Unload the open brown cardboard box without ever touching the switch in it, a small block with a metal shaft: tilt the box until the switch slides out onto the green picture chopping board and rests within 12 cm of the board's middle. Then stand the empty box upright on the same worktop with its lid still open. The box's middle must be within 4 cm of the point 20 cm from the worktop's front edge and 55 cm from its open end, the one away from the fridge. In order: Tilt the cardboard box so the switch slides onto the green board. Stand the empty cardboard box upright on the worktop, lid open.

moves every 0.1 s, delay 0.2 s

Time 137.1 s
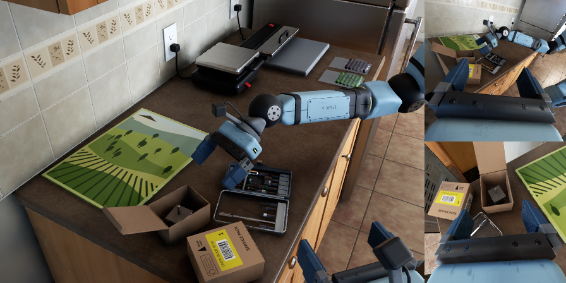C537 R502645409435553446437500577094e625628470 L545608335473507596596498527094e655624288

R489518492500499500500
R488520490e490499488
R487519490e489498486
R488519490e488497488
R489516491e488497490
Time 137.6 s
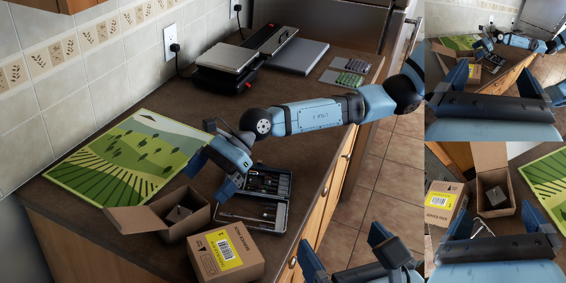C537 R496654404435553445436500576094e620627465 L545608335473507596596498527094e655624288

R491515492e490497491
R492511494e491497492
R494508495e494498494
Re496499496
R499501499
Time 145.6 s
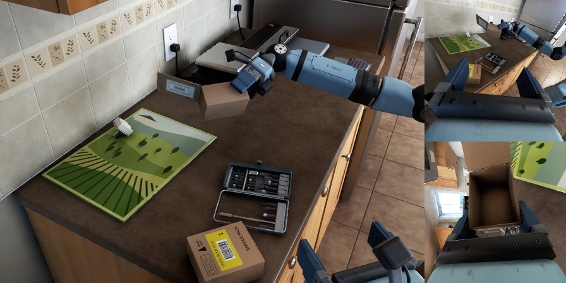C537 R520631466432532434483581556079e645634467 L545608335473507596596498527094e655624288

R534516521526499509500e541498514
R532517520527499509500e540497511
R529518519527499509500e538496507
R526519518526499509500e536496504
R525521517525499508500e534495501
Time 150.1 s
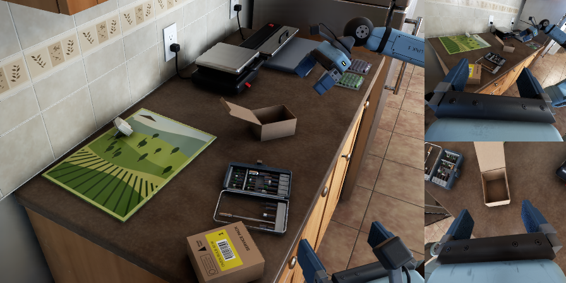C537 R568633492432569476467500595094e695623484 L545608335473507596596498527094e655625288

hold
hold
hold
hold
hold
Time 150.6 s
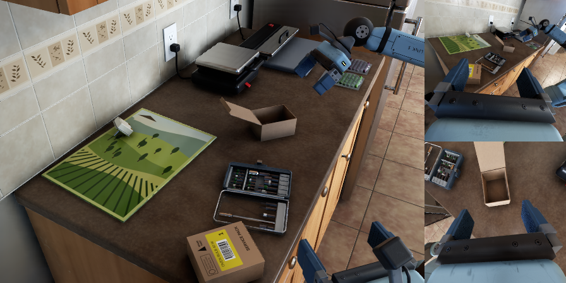C537 R568633492432569476467500595094e695623484 L545608335473507596596498527094e655625288

hold
hold
hold
hold
hold
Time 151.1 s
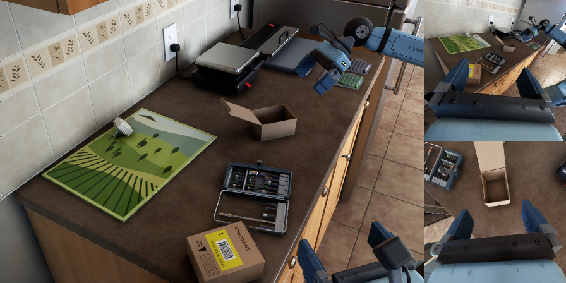C537 R568633492432569476467500595094e695623484 L545608335473507596596498527094e655625288

done
